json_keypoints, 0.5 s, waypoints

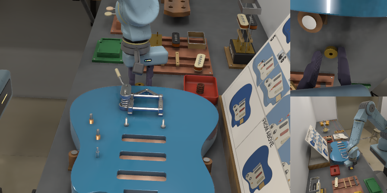R 497 178 14, -1 0 -100, -95 -32 1, 32. Base. Camera 525 -871 583, 0 87 -50, 100 2 4
{"arm": {"points": [497.6, 178.1, 134.0, 521.5, 185.9, 13.8, 472.3, 169.2, 14.2]}, "base": [0.0, 0.0, 0.000]}

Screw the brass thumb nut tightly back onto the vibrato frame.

{"arm": {"points": [499.4, 178.7, 132.8, 523.3, 186.6, 12.6, 474.2, 169.8, 12.9]}, "base": [0.0, -0.5, 0.000]}
